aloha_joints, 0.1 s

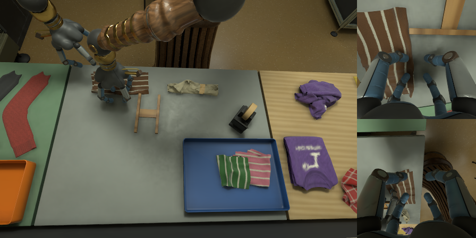R joints 104 102 -142 133 76 -38 -111, 247 -470 86, 1 25 -97, -70 69 18, 71, tips 0 -46 179, 45 0 179, 0 45 179, -46 0 179. L joints -30 87 -128 83 83 -55 -17, 395 -329 23, 12 0 -99, 71 70 9, 63, tips 0 41 179, 42 0 179, 0 -41 179, -42 0 179. Torso joints 429. Base. Camera 824 -112 800, -37 7 -93, 1 100 7
[-0.518, 1.515, -2.226, 1.451, 1.451, -0.965, -0.301, 0.32, 0.000, 0.041, 0.179, 0.042, 0.000, 0.179, 0.000, -0.041, 0.179, -0.042, 0.000, 0.179, 1.811, 1.778, -2.476, 2.330, 1.326, -0.660, -1.930, 0.37, 0.000, -0.046, 0.179, 0.045, 0.000, 0.179, 0.000, 0.045, 0.179, -0.046, 0.000, 0.179, 0.429, 0.000, 0.000, 0.000]

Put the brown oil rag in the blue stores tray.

[-0.521, 1.514, -2.229, 1.450, 1.447, -0.966, -0.297, 0.28, 0.000, 0.036, 0.179, 0.037, 0.000, 0.179, 0.000, -0.037, 0.179, -0.037, 0.000, 0.179, 1.810, 1.778, -2.476, 2.330, 1.327, -0.660, -1.930, 0.37, 0.000, -0.046, 0.178, 0.045, 0.000, 0.179, 0.000, 0.045, 0.178, -0.046, 0.000, 0.178, 0.429, 0.000, 0.000, 0.000]
